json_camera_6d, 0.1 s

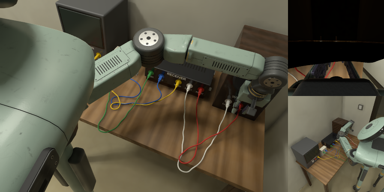R 373 49 776, 5 46 89, 92 34 -22, 24. Base. Camera 1447, 6 -66 -75
{"arm": {"position": [0.373, 0.049, 0.776], "rotation": [0.401, -0.820, 0.408, 0.915, 0.336, -0.223], "gripper": 0.024}, "base": [0.000, 0.000, 0.000]}

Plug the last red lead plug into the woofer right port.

{"arm": {"position": [0.369, 0.043, 0.751], "rotation": [0.401, -0.820, 0.408, 0.915, 0.337, -0.222], "gripper": 0.024}, "base": [0.000, 0.000, 0.000]}
